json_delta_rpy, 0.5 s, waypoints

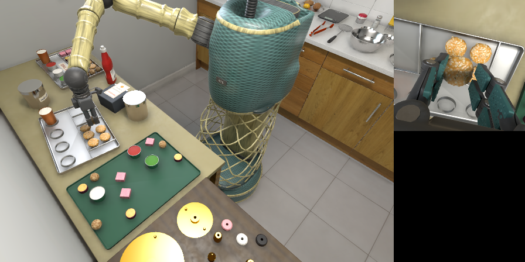R 707 -356 122, 0 -6 -100, 30 95 -5, 45. Base. Camera 978 536 938, -50 -44 -74, -68 73 2

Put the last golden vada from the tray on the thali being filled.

{"arm": {"position": {"x": -35.9, "y": -69.2, "z": -51.6}, "rotation": {"roll": -1.0, "pitch": 1.0, "yaw": 4.0}}}
